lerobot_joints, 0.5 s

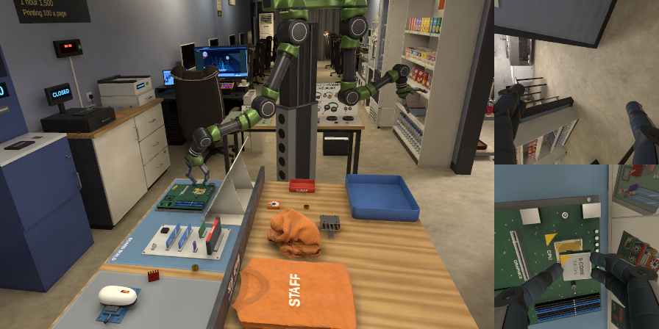R joints 100 20 59 -22 -54 -137, -38 -734 901, 9 10 -99, 70 70 14, 33, tips 0 -25 145, 12 25 146, -12 25 146. L joints 66 -6 123 0 -106 -1, 265 635 1123, 32 71 -62, -25 -56 -78, 126, tips 0 75 145, 12 -74 147, -12 -74 147. Torso joints 828. Base. Camera 1350 -1370 1624, -76 51 -39, 57 82 -5
{"right_j1.pos": 100.5, "right_j2.pos": 20.2, "right_j3.pos": 59.3, "right_j4.pos": -22.0, "right_j5.pos": -54.4, "right_j6.pos": -136.8, "right_grip.pos": 26, "right_thumb_x.pos": 0.0, "right_thumb_y.pos": -25.5, "right_thumb_z.pos": 144.7, "right_index_x.pos": 11.5, "right_index_y.pos": 24.8, "right_index_z.pos": 146.1, "right_middle_x.pos": -11.5, "right_middle_y.pos": 24.7, "right_middle_z.pos": 146.4, "left_j1.pos": 66.3, "left_j2.pos": -5.7, "left_j3.pos": 123.0, "left_j4.pos": 0.3, "left_j5.pos": -105.6, "left_j6.pos": -0.6, "left_grip.pos": 100, "left_thumb_x.pos": 0.0, "left_thumb_y.pos": 75.2, "left_thumb_z.pos": 145.4, "left_index_x.pos": 11.5, "left_index_y.pos": -74.1, "left_index_z.pos": 146.5, "left_middle_x.pos": -11.5, "left_middle_y.pos": -74.1, "left_middle_z.pos": 146.5, "t1.pos": 828.2, "forward.pos": 0.0, "left.pos": 0.0, "turn_left.pos": 0.0}

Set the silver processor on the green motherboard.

{"right_j1.pos": 100.5, "right_j2.pos": 21.0, "right_j3.pos": 56.8, "right_j4.pos": -22.5, "right_j5.pos": -52.7, "right_j6.pos": -136.0, "right_grip.pos": 15, "right_thumb_x.pos": 0.0, "right_thumb_y.pos": -13.7, "right_thumb_z.pos": 141.3, "right_index_x.pos": 11.5, "right_index_y.pos": 15.1, "right_index_z.pos": 143.4, "right_middle_x.pos": -11.5, "right_middle_y.pos": 15.0, "right_middle_z.pos": 143.6, "left_j1.pos": 66.3, "left_j2.pos": -5.7, "left_j3.pos": 123.0, "left_j4.pos": 0.3, "left_j5.pos": -105.6, "left_j6.pos": -0.6, "left_grip.pos": 100, "left_thumb_x.pos": 0.0, "left_thumb_y.pos": 75.2, "left_thumb_z.pos": 145.4, "left_index_x.pos": 11.5, "left_index_y.pos": -74.1, "left_index_z.pos": 146.5, "left_middle_x.pos": -11.5, "left_middle_y.pos": -74.1, "left_middle_z.pos": 146.5, "t1.pos": 828.2, "forward.pos": 0.1, "left.pos": 0.2, "turn_left.pos": 0.0}
